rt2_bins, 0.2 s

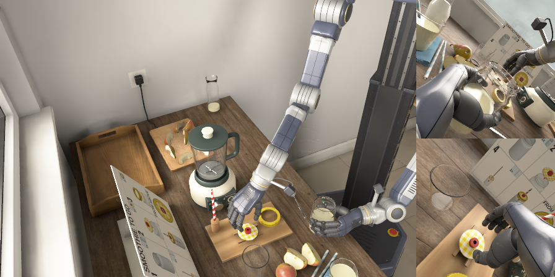R 641 -187 81, 0 0 -100, 95 -32 0, 50, tips 15 15 124, 21 79 125, 4 80 125, -13 80 122, -28 81 109. L 475 -25 63, 13 -98 -16, -99 -12 -7, 56, tips 19 -11 124, 20 -83 124, 4 -82 125, -13 -85 122, -28 -91 109. Base. Camera 1275 222 1067, -58 -50 -64, -60 80 -7

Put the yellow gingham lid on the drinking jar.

0 128 128 120 128 128 128 150 128 130 128 128 125 128 128 125 128 128 125 128 128 126 128 128 128 128 128 128 128 144 128 128 128 128 128 128 128 128 128 128 128 128 128 128 128 128 128 128
